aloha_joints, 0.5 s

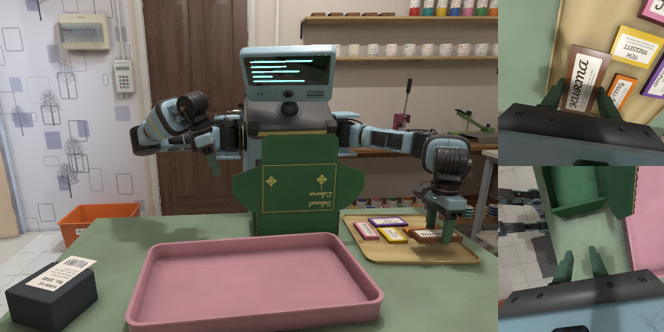R joints 127 64 -65 112 113 -102 -36, 445 -287 203, 0 28 -96, 100 0 0, 30. L joints 123 41 -85 70 89 -93 -62, 635 320 54, 1 -1 -100, -100 2 -1, 58. Torso joints 307. Base. Camera 1382 -257 472, -96 7 -27, 8 100 -1
[2.149, 0.714, -1.492, 1.230, 1.549, -1.625, -1.076, 0.52, 2.223, 1.122, -1.140, 1.948, 1.981, -1.785, -0.630, 0.27, 0.307, 0.000, 0.000, 0.000]

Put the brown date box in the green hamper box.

[2.177, 0.790, -1.442, 1.578, 1.594, -1.705, -0.451, 0.48, 2.225, 1.121, -1.139, 1.948, 1.982, -1.786, -0.629, 0.27, 0.307, 0.000, 0.000, 0.000]
